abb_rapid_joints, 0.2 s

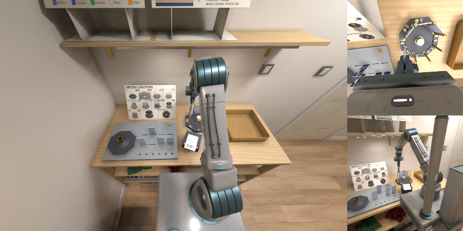R joints -10 39 -15 85 12 57 -7, 638 7 241, 0 1 -100, -1 -100 -1, 2. Torso joints 603. Base. Head -1 49. Camera 1 149 812, 66 -1 -75, -1 -100 0
MoveAbsJ [-10.4,39.3,-14.9,85.2,11.6,57.1,-7.1], vmax, fine, tool0;
g_MoveTo 2.0;
Set_torso [602.8];
Set_base [0.0,0.0,0.0];
Set_head [-0.6,48.7];

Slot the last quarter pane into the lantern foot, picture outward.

MoveAbsJ [-10.1,42.1,-14.2,86.7,12.3,52.8,-7.5], vmax, fine, tool0;
g_MoveTo 0.0;
Set_base [0.0,0.1,0.0];
Set_head [-0.6,48.6];
